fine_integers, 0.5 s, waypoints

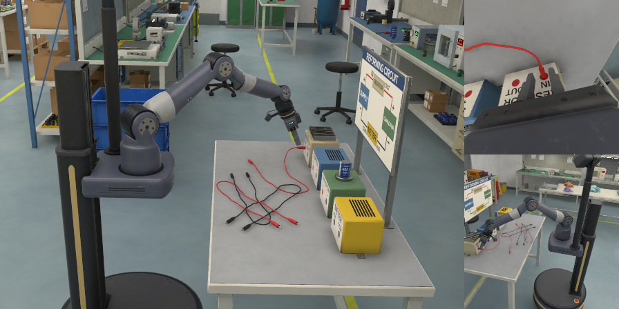R 675 351 76, 39 2 -92, -4 100 0, 30. Base. Camera 343 -1799 853, 2 93 -37, 100 -1 3
67456,35078,7637,-553,27421,128,3038,0,0,0

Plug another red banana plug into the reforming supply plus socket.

61859,33297,10634,-8291,26261,1654,3037,22,6,-5
